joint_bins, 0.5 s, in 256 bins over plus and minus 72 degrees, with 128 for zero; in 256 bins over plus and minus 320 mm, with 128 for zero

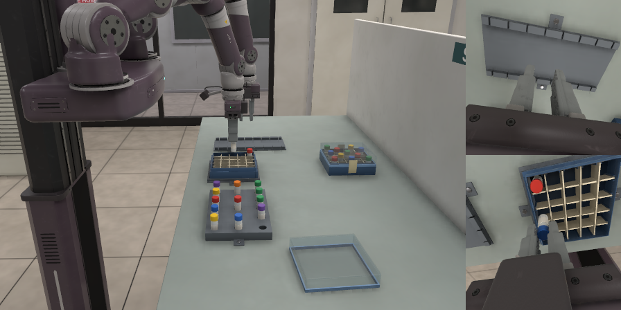R joints -54 65 3 83 1 29 53, 337 188 100, -1 0 -100, -1 -100 0, 16. L joints 32 57 4 105 0 14 -123, 387 396 106, -1 0 -100, 100 -1 -1, 26. Torso joints 880. Base. Camera 330 -1056 510, 0 94 -35, 100 -1 -1

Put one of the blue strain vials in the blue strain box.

128 138 129 121 128 124 128 1 128 128 128 128 128 128 128 71 128 128 128 128
